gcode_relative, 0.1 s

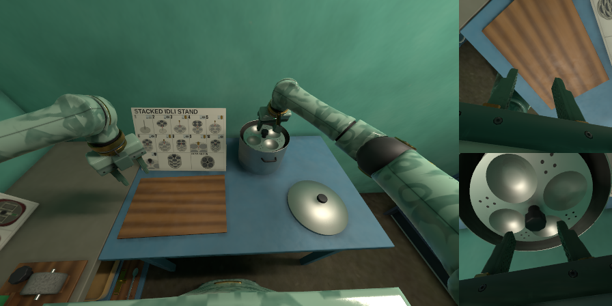R 659 -182 213, 39 4 -92, -11 99 0, 60. L 402 271 243, 1 0 -100, 67 -74 0, 50. Base. Head -2 47. Camera 130 -2 624, 68 -2 -73, -3 -100 0

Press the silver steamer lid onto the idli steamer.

T1 G91 G1 X-16.3 Y-11.8 Z8.5 A0.0 B-0.2 C-1.8 S60.2
